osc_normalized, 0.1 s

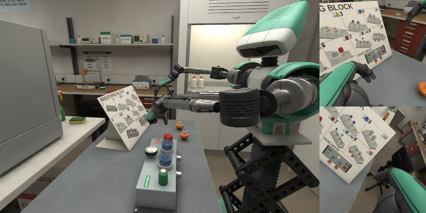R 552 -337 188, -1 0 -100, 100 0 -1, 96, tips 15 -12 123, 21 106 124, 4 106 125, -13 107 122, -28 104 102. L 541 -18 115, -31 -50 -81, -86 51 1, 57, tips 15 -11 124, 24 -83 125, 6 -83 126, -10 -40 66, -22 -39 60. Base. Camera 455 799 438, 10 -95 -28, -99 -11 1

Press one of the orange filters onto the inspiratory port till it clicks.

[-0.003, 0.000, 0.002, 0.000, 0.000, 0.000, -1.00, 0.000, 0.000, 0.000, 0.000, 0.000, 0.000, 0.000, 0.000, 0.000, 0.000, 0.000, 0.000, 0.000, 0.000, 0.000, -0.003, -0.002, 0.000, 0.000, 0.000, 0.000, -0.20, 0.000, 0.000, 0.000, 0.000, 0.000, 0.000, 0.000, 0.000, 0.000, 0.000, 0.000, 0.000, 0.000, 0.000, 0.000, -0.149, 0.000, 0.000]
